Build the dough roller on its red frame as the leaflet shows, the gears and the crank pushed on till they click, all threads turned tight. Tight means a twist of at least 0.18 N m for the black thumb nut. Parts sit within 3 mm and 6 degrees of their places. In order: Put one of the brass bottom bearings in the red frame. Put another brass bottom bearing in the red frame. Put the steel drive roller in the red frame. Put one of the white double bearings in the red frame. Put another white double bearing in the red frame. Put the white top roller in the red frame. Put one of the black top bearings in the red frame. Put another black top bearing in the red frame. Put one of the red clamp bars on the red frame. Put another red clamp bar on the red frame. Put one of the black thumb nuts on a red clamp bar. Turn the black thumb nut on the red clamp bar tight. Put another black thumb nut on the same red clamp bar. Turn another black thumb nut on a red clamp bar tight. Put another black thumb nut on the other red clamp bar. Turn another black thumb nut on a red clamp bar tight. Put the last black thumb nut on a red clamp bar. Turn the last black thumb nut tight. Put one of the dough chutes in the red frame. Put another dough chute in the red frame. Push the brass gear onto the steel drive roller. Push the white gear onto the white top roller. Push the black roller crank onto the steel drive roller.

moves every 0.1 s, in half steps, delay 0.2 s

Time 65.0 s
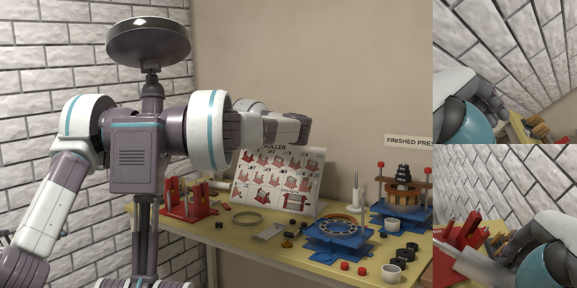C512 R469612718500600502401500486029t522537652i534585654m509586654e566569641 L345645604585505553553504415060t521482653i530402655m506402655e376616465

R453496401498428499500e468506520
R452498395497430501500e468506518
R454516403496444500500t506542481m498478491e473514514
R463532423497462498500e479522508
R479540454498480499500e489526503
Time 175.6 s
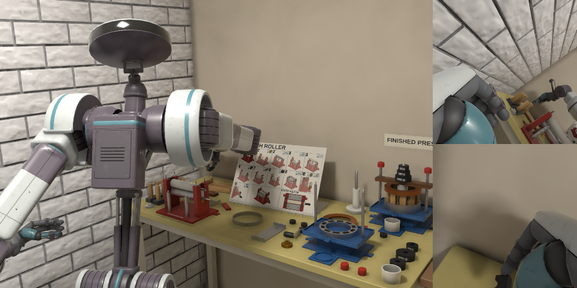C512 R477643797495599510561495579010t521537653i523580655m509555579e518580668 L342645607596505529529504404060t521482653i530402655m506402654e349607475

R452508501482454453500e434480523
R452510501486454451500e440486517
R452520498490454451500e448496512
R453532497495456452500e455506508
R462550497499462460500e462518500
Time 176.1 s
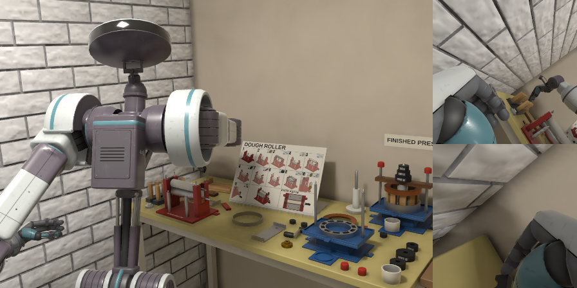C512 R466646797538593501518492598010t521537653i523580655m509555579e501575673 L342645607596505529529504404060t521482653i530402655m506402654e349607475

R473564498499472471500e469528497
R487556499501484484500
R496540500
R500516500
hold
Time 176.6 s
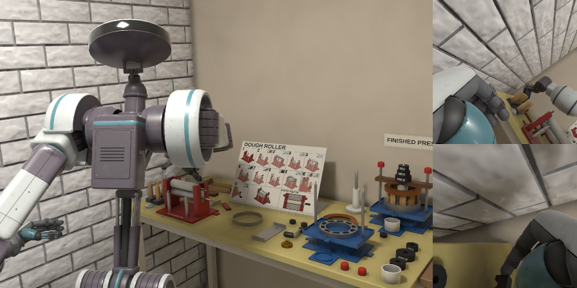C512 R461659797557581511494491599010t521537653i523580655m509555579e493581673 L342645607596505529529504404060t521482653i530402655m506402655e349607475

hold
hold
hold
R499504502
R500508500
R500510500
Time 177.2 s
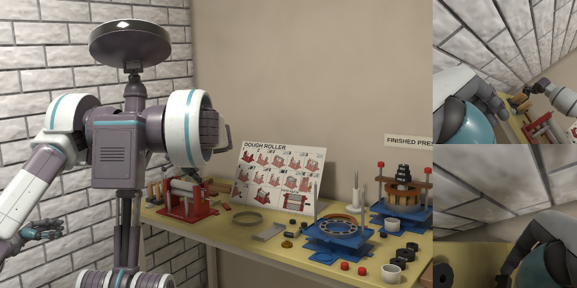C512 R461659797557581511494490599010t521537653i523580655m509555579e493581673 L342645607596505529529504404060t521482653i530402655m506402654e349607475

R500508500
R500508500
R500510500
R500500500
Rt504515496m500501500
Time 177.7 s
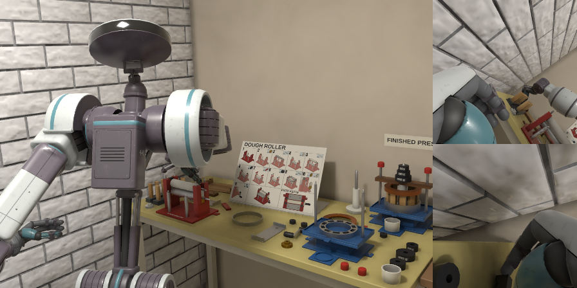C512 R461661797557581511494490599010t521537653i523580655m509555579e492582672 L342645607596505529529504404060t521482653i530402655m506402654e349607475

hold
hold
hold
hold
Rt501507498i501493498
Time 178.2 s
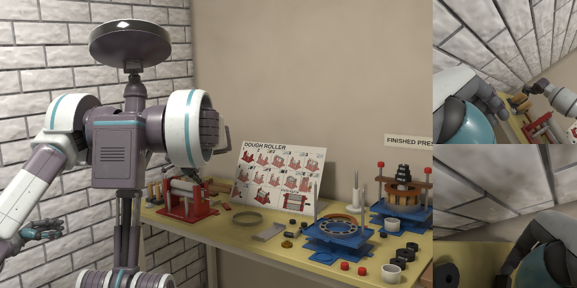C512 R461661797557581511494491599010t522537653i523580655m509556579e492582672 L342645607596505529529504404060t521482653i530402655m506402655e349607475

Rt499500500i500499500
Rt500499500i500501500
hold
Rt501499500i500501500
hold
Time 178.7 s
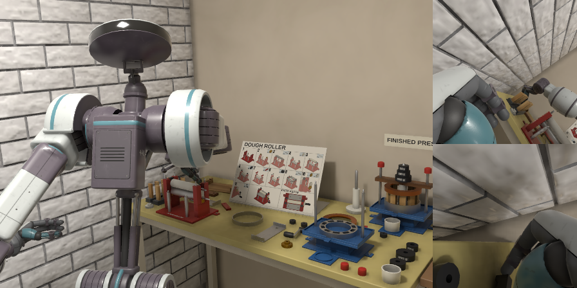C512 R461661797557581511494491599013t521535653i523582655m509556579e492582672 L342645607596505529529504404060t521482653i530402655m506402654e349607475

Rt500495500i499505500m500500501
Rt500491500i499508500m500499506
Rt500491500i499506500m500498509
Rt501493500i500502500m500498509
Rm500500507
Rm500500503
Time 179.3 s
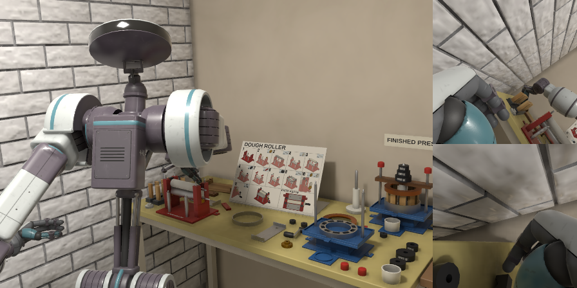C512 R461661797557581511494491599024t521527653i522589655m509554586e492582672 L342645607596505529529504404060t521482653i530402655m506402654e349607475

Rm500501503
Rt501499500
Rt502500500
hold
Rt502501500
R500488500
R500468500t502502501
